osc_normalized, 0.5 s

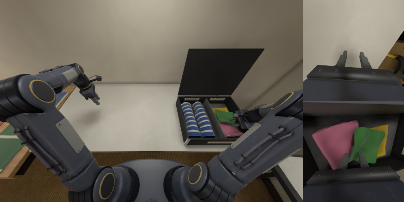R 401 -565 57, 28 1 -96, 96 0 28, 32. L 493 357 183, 0 -14 -99, -94 -35 5, 39. Base. Head 0 49. Camera 51 -1 686, 66 0 -75, 0 -100 0

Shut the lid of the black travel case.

[-0.091, -0.005, 0.168, -0.007, 0.131, -0.010, 0.35, 0.000, 0.000, 0.000, 0.000, 0.000, 0.000, 0.29, 0.000, 0.000, 0.000, 0.000, 0.000]
